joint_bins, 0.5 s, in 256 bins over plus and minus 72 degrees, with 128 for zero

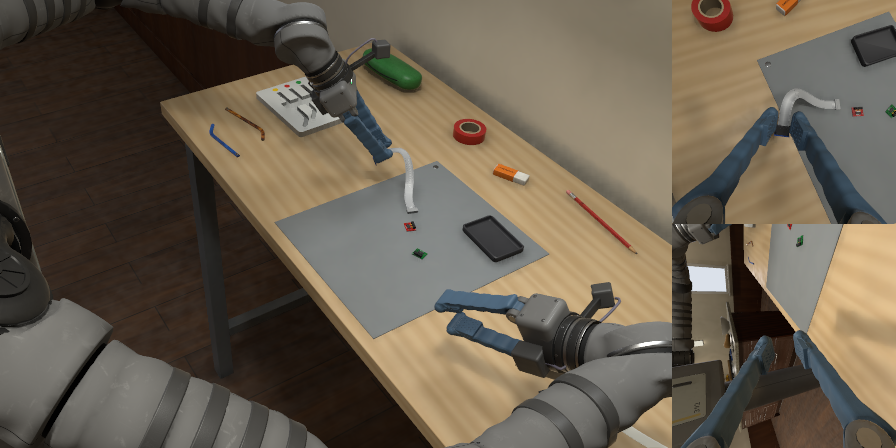R joints 55 40 -47 59 -99 123 -59, 556 -218 98, -29 86 -41, 35 -31 -89, 26. L joints 81 44 -92 93 -128 61 11, 680 178 65, 48 -26 -84, -47 -88 0, 17. Camera 110 -704 799, 36 66 -66, 89 -46 3

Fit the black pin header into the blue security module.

128 128 128 128 128 128 128 54 112 140 138 130 157 86 98 18
